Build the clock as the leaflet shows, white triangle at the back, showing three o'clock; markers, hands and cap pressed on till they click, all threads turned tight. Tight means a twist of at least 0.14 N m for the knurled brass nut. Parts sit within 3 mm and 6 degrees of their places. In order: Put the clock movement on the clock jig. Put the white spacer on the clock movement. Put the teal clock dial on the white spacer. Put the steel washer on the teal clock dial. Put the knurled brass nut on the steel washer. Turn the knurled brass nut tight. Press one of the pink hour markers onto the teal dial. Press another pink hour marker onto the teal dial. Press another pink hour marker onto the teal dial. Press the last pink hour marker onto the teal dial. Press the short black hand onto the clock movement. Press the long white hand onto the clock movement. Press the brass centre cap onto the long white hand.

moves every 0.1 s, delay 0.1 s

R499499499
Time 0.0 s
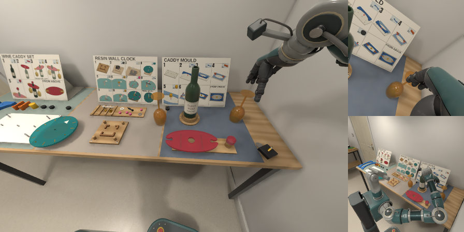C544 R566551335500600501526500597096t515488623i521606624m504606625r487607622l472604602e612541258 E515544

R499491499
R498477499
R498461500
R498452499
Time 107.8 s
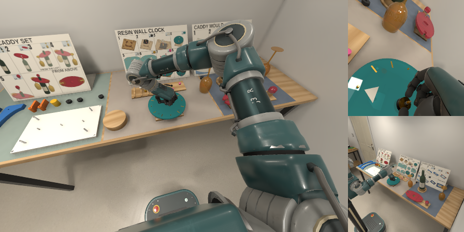C553 R491612354500600500596500528010t519529607i519565608m506544570r490540562l479540556e537532323 E486553

R500499500500442500500t500498500
R500499500500442500500t500499499
R500500501500443500500t499500499m500500502r500500502l500500501
R499499501500443500500i499500499m500500503l500500502
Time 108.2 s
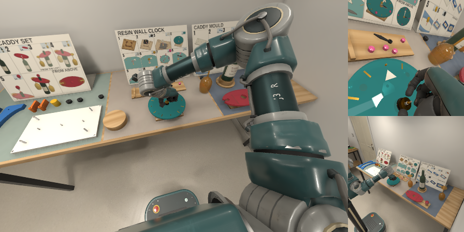C553 R491612354500600499553500585013t518527607i519567608m506544570r490540562l479540556e547526321 E486553

R499500500500442500500i498499499m500500504r500500504l500499504e555510489
R499499500500443500500t500502500i499498499m500500502
R500500501500444500500t500507498i500493498m500500499r500501500l501500500
R499499501500469501500t500505500i500495500m500500501r500500501l500501500e530513491
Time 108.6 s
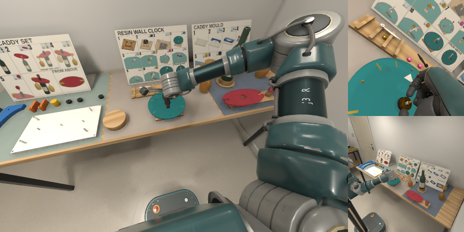C553 R490612354501600500473501596011t518529606i518566607m506544574r490540566l479539560e568528316 E486553

R500499500500513501500t500503499i500497499m499500500r500500499
R500500499500546501500t501510495i502491495m500500498r500500498l500500498
R499501498501558501500t501508496i502492496r500500497
R499501498501560500500t501508497m500500497r500500497l501500497
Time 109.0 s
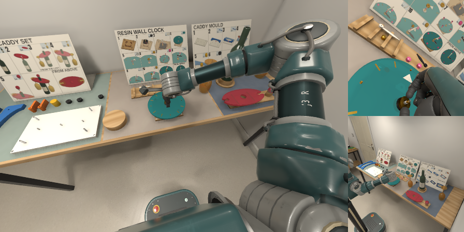C553 R490612354500600500505500600007t516531605i518563606m506544572r490540564l479539557e565531319 E486553

R499500498500560500500t502508497m500500497r500500497
R499501498500560500500t503509497m500500497l500501498e449505511
R499501498500560500500t503510496i500491497r500501498
R499501498500560499500i501491496m500500498l500501498e458511506
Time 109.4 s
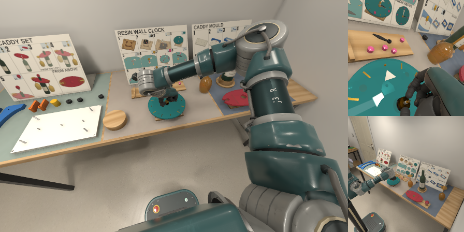C553 R490612354499600500570501571006t516531606i519563607m506544569r490540561l479540555e551533323 E486553

R499501498500559499500t503512495i501490496m500501498r500501498e463509503
R499501498500559499500t502506498i501495498m500500499r500500499e467507501
R499501498500560500500t499500500i501500500m500500501r500499501l500500501
R499501498500535500500t500499500i500501500
